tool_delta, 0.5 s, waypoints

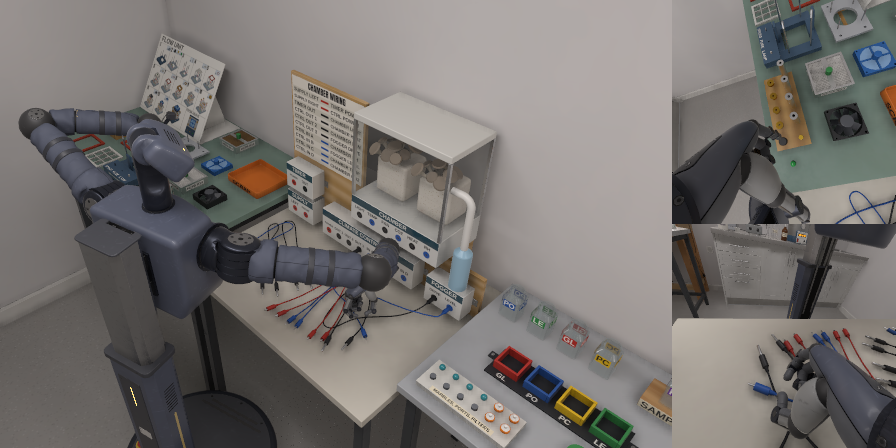R 88 1295 1221, 11 90 -43, -97 0 -24, 8, tips 18 30 106, 18 64 107, 7 44 74, -10 40 66, -21 39 60. L -541 1076 1657, 51 85 -10, 75 -50 -44, 72, tips 15 12 123, 16 -106 124, 6 -44 74, -10 -40 66, -21 -39 60. Base. Camera 2133, 1 61 79, 100 -1 0

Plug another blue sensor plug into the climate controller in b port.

R508498546501500500501t500500500i500500500m500500500r500500500l500500500 L500501500500500500499t500500500i500500500m500500500r500500499l499500501 B500500500
